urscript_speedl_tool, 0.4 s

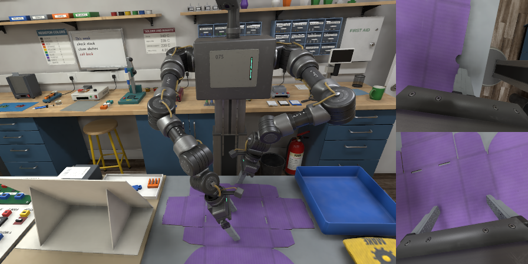R 97 655 546, 47 88 -3, -7 0 -100, 110. L 150 656 762, -33 95 2, 9 2 100, 0. Base. Camera 673, -2 47 88, 100 5 0

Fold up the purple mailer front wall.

speedl(in_tool([0.000, 0.000, 0.000, 0.00, 0.00, 0.00]), a=5) # right
rq_move(0) # right
speedl(in_tool([0.023, -0.035, -0.064, 0.48, -0.03, 0.07]), a=5) # left
rq_move(255) # left
set_base([0.000, 0.000, 0.000])
